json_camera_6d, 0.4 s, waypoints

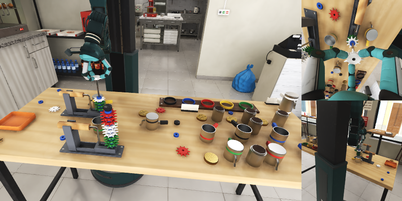R -245 -95 774, -3 86 51, 37 -47 81, 33, tips 0 -19 136, 24 14 136, -24 14 136. Base. Camera 521, 3 -86 -51
{"arm": {"position": [-0.245, -0.095, 0.774], "rotation": [-0.930, -0.209, 0.304, 0.368, -0.465, 0.805], "gripper": 0.033, "thumb": [0.000, -0.019, 0.136], "index": [0.024, 0.014, 0.136], "middle": [-0.024, 0.014, 0.136]}, "base": [0.000, 0.000, 0.000]}

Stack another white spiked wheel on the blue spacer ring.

{"arm": {"position": [-0.246, -0.061, 0.795], "rotation": [-0.928, -0.217, 0.303, 0.371, -0.461, 0.806], "gripper": 0.018, "thumb": [0.000, -0.017, 0.134], "index": [0.020, 0.011, 0.134], "middle": [-0.020, 0.011, 0.134]}, "base": [0.000, 0.000, 0.000]}
